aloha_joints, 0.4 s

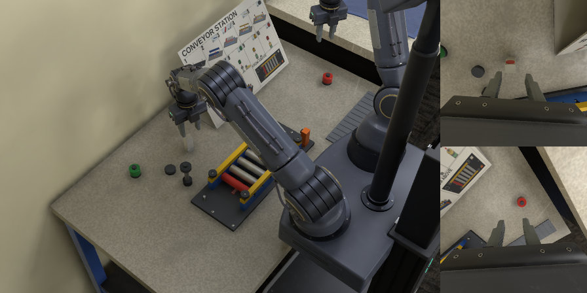R joints -11 28 -49 95 5 54 -2, 429 -423 217, 0 0 -100, -55 -84 0, 34. L joints -14 59 -5 73 -19 53 5, 576 98 104, 0 0 -100, -30 -95 0, 44. Torso joints 580. Base. Camera -293 905 1447, 43 -47 -77, -76 -65 -3
[-0.236, 1.038, -0.090, 1.273, -0.334, 0.924, 0.093, 0.40, -0.187, 0.491, -0.856, 1.654, 0.092, 0.950, -0.038, 0.31, 0.580, 0.000, 0.000, 0.000]

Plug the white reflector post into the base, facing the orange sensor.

[-0.226, 1.055, -0.105, 1.237, -0.314, 0.934, 0.139, 0.40, -0.187, 0.490, -0.857, 1.654, 0.092, 0.950, -0.038, 0.31, 0.580, 0.000, 0.000, 0.000]
